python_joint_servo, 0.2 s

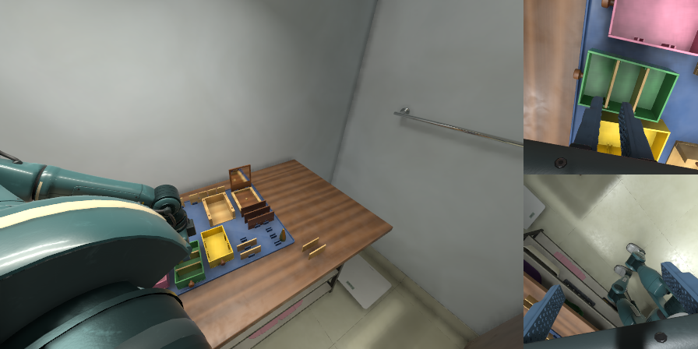R joints -19 130 35 113 -51 85 90, 370 -278 420, -1 -1 -100, -76 -65 1, 110. L joints 63 109 -100 128 -106 57 -3, 210 452 109, 0 0 -100, 43 90 0, 20. Torso joints 456. Base. Head 40 34. Camera 97 57 623, 63 53 -56, 64 -77 0
right.servo_j([-0.323, 2.273, 0.614, 1.975, -0.893, 1.484, 1.571])
right.gripper.move(0.110)
left.servo_j([1.106, 1.907, -1.748, 2.226, -1.853, 0.997, -0.052])
left.gripper.move(0.020)
torso.move(0.456)
base.move(0.000, 0.000, 0.000)
head.move(0.699, 0.593)

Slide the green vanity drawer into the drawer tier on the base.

left.servo_j([1.070, 1.822, -1.789, 2.291, -1.987, 0.976, 0.123])
